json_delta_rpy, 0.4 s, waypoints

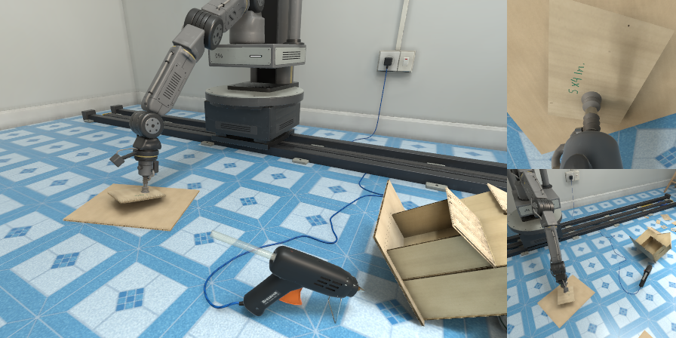R 651 5 29, 21 0 -98, 20 -98 4, 0. Base. Camera 1138 659 415, -80 -47 -39, -50 86 0

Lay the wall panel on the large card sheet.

{"arm": {"position": {"x": 1.2, "y": 0.2, "z": -20.6}, "rotation": {"roll": 0.0, "pitch": -0.2, "yaw": 0.0}}, "base": {"forward": 0.0, "left": 0.1, "turn_left": 0.0}}
